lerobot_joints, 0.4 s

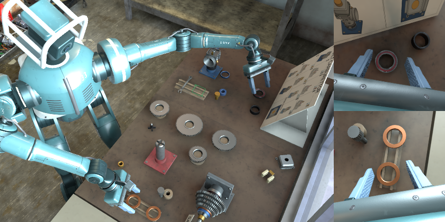R joints 122 6 -134 86 -55 28 10, 549 44 41, 33 39 -86, 77 -64 0, 66. L joints -32 80 51 53 -84 75 -47, 353 763 48, 56 1 -83, -1 -100 -2, 67. Torso joints 258. Base. Camera 1018 -89 1172, -53 30 -79, 49 87 0
{"right_j1.pos": 122.0, "right_j2.pos": 5.7, "right_j3.pos": -134.4, "right_j4.pos": 86.5, "right_j5.pos": -54.8, "right_j6.pos": 28.3, "right_j7.pos": 9.6, "right_grip.pos": 60, "left_j1.pos": -32.4, "left_j2.pos": 80.3, "left_j3.pos": 51.5, "left_j4.pos": 53.1, "left_j5.pos": -84.5, "left_j6.pos": 75.1, "left_j7.pos": -47.0, "left_grip.pos": 61, "t1.pos": 258.4, "forward.pos": 0.0, "left.pos": 0.0, "turn_left.pos": 0.0}

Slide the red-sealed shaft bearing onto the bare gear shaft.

{"right_j1.pos": 122.0, "right_j2.pos": 5.6, "right_j3.pos": -134.4, "right_j4.pos": 86.5, "right_j5.pos": -54.8, "right_j6.pos": 28.2, "right_j7.pos": 9.7, "right_grip.pos": 60, "left_j1.pos": -32.0, "left_j2.pos": 80.6, "left_j3.pos": 44.1, "left_j4.pos": 50.3, "left_j5.pos": -78.9, "left_j6.pos": 71.3, "left_j7.pos": -50.0, "left_grip.pos": 61, "t1.pos": 258.4, "forward.pos": 0.0, "left.pos": 0.0, "turn_left.pos": 0.0}
